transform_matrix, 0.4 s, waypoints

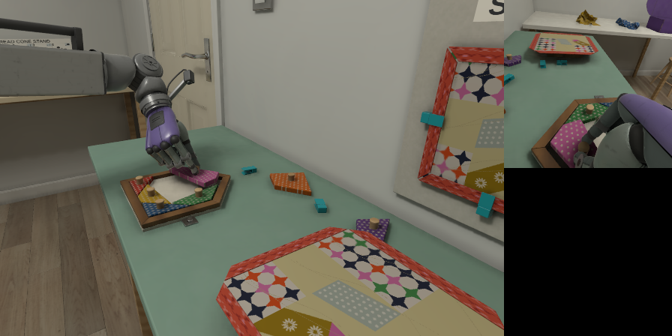R 693 215 43, 48 -9 -87, -29 -95 -6, 0, tips 16 38 122, 16 64 123, 7 33 77, -8 29 70, -17 31 62. Base. Camera 619 -396 299, 29 87 -40, 95 -32 0
matrix: 0.828 -0.291 0.479 0.693 -0.283 -0.955 -0.091 0.215 0.484 -0.060 -0.873 0.043; gripper: 0.000; thumb: 0.016 0.038 0.122; index: 0.016 0.064 0.123; middle: 0.007 0.033 0.077; ring: -0.008 0.029 0.070; little: -0.017 0.031 0.062
base: 0.000 0.000 0.000

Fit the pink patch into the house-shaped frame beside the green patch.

matrix: 0.826 -0.299 0.478 0.697 -0.289 -0.952 -0.096 0.217 0.484 -0.059 -0.873 0.034; gripper: 0.001; thumb: 0.016 0.042 0.120; index: 0.016 0.060 0.122; little: -0.016 0.031 0.062
